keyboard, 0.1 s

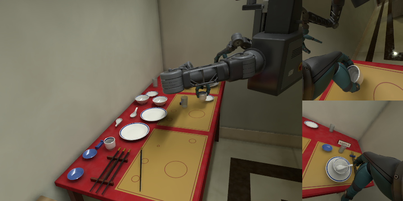R 489 498 1525, 0 100 0, -61 0 79, 96, tips 15 -12 123, 21 106 124, 4 106 125, -13 107 122. L 273 582 1210, 0 100 -1, -92 -1 -40, 48, tips 15 -15 124, 24 -78 125, 6 -77 125, -10 -42 56. Base. Camera 1435, -5 44 90, 99 11 0

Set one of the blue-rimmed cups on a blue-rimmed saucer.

L> d11 f3 w21 x15
